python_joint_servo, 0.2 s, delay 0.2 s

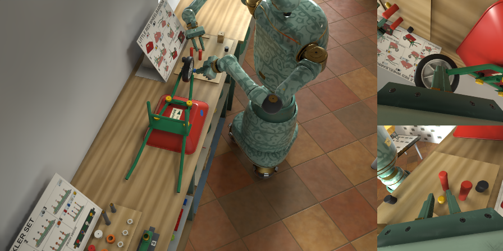R joints 72 91 -96 102 -53 68 -127, 351 -361 872, 5 79 -61, 100 -7 0, 30. L joints 88 23 -83 109 -143 62 -141, 514 -82 1008, 42 -64 -64, 67 70 -25, 0. Torso joints 291. Base. Camera 1188 1108 2391, -27 -53 -80, -89 46 0
right.servo_j([1.265, 1.586, -1.679, 1.786, -0.934, 1.193, -2.221])
right.gripper.move(0.030)
left.servo_j([1.537, 0.394, -1.441, 1.898, -2.492, 1.085, -2.460])
left.gripper.move(0.000)
torso.move(0.291)
base.move(0.000, 0.000, 0.000)

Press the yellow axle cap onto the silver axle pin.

right.servo_j([1.254, 1.574, -1.686, 1.777, -0.929, 1.177, -2.227])
left.servo_j([1.536, 0.394, -1.441, 1.897, -2.492, 1.084, -2.461])
